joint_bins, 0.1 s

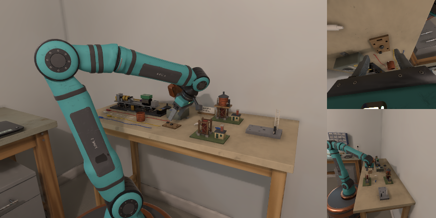R joints 17 -20 127 30 88 -119, 408 12 59, -7 54 -84, -99 -13 0, 70. Camera -340 -675 396, 67 69 -28, 71 -70 -3

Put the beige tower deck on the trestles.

126 128 131 129 124 128 163
